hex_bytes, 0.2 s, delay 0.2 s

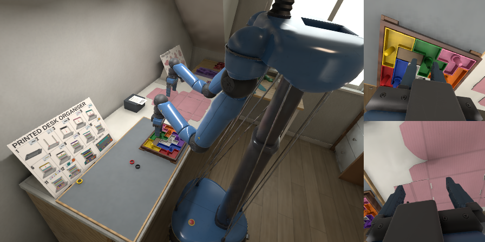R 9 729 1284, 0 100 0, 40 0 92, 94. L -45 785 883, -1 100 0, 23 0 97, 34. Base. Camera 869, 8 61 79, 99 -12 0

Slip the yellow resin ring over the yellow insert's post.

8008008008008008000009486038077FE83F8008DD800800800
